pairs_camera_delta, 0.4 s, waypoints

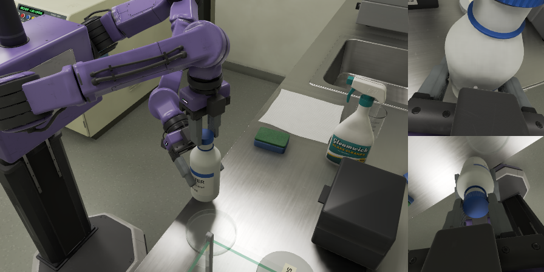R 2 -4 758, 0 76 65, -79 39 -47, 36. L 3 91 837, 50 84 -21, -82 37 -44, 71. Camera 708, 0 -76 -65

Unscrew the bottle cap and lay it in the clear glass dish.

R: position x=+0 y=-9 z=-18 rotation rx=+0.0 ry=+0.4 rz=+0.3 grip=-10 | L: position x=+4 y=-1 z=-1 rotation rx=+0.0 ry=-0.4 rz=-0.3 grip=-10
